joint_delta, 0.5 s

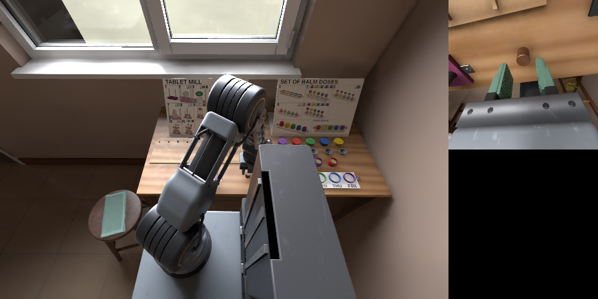R joints 123 46 113 1 20 -35, -162 -336 792, 0 0 -100, -100 -2 0, 41. Torso joints 529. Base. Head -89 54. Camera -58 94 1547, 1 -58 -81, -100 -2 0

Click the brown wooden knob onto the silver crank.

R500568471501462499500 B500500500
